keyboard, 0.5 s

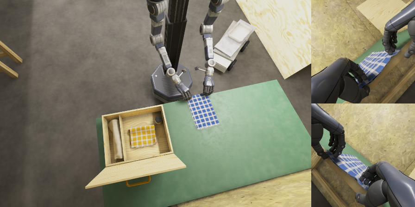R 253 1207 563, 35 81 -47, 48 -59 -65, 28, tips 15 26 124, 21 70 126, 4 68 125, -12 69 121, -28 71 109. L 386 1205 595, -8 81 -58, 10 59 80, 16, tips 15 -33 123, 21 -62 125, 4 -65 125, -13 -60 122, -28 -61 109. Base. Camera 2060, 0 92 39, 100 0 0

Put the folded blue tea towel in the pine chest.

R> r1 index 0 -1 0 L> s1 z13 thumb 0 6 0 index 1 -7 1 middle 0 -4 0 ring 0 -9 0 little 0 -9 0
